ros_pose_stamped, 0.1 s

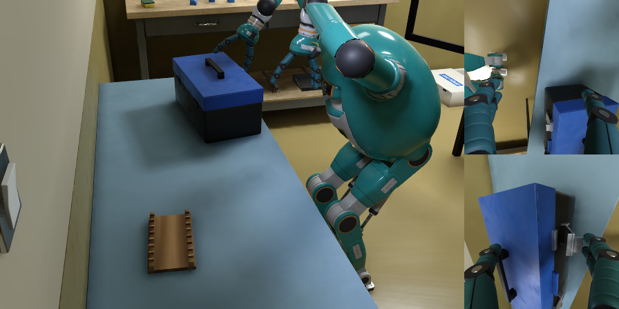R 450 -262 169, 60 8 -79, -79 -10 -61, 126, tips 0 -74 145, 12 73 146, -12 73 146. L 347 138 224, 21 2 -98, 98 6 21, 126, tips 0 74 146, 12 -73 147, -12 -73 147. Base. Camera 879 1451 788, -21 -84 -51, -97 25 0
right_pose: {position: {x: 0.4503, y: -0.2619, z: 0.1691}, orientation: {x: -0.712, y: 0.625, z: -0.211, w: 0.242}}
right_gripper: {position: 0.1261}
right_thumb: {thumb_x: 0.0000, thumb_y: -0.0740, thumb_z: 0.1454}
right_index: {index_x: 0.0115, index_y: 0.0734, index_z: 0.1462}
right_middle: {middle_x: -0.0115, middle_y: 0.0734, middle_z: 0.1463}
left_pose: {position: {x: 0.3466, y: 0.1383, z: 0.2240}, orientation: {x: 0.680, y: 0.725, z: 0.080, w: 0.071}}
left_gripper: {position: 0.1261}
left_thumb: {thumb_x: 0.0000, thumb_y: 0.0742, thumb_z: 0.1458}
left_index: {index_x: 0.0115, index_y: -0.0735, index_z: 0.1469}
left_middle: {middle_x: -0.0115, middle_y: -0.0728, middle_z: 0.1469}
base: {forward: 0.0000, left: 0.0000, turn_left: 0.000}

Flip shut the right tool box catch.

right_pose: {position: {x: 0.4542, y: -0.2619, z: 0.1750}, orientation: {x: -0.712, y: 0.625, z: -0.211, w: 0.241}}
right_thumb: {thumb_x: 0.0000, thumb_y: -0.0745, thumb_z: 0.1456}
right_index: {index_x: 0.0115, index_y: 0.0722, index_z: 0.1465}
right_middle: {middle_x: -0.0115, middle_y: 0.0733, middle_z: 0.1463}
left_pose: {position: {x: 0.3467, y: 0.1381, z: 0.2238}, orientation: {x: 0.680, y: 0.725, z: 0.080, w: 0.071}}
left_index: {index_x: 0.0115, index_y: -0.0734, index_z: 0.1470}
left_middle: {middle_x: -0.0115, middle_y: -0.0726, middle_z: 0.1472}
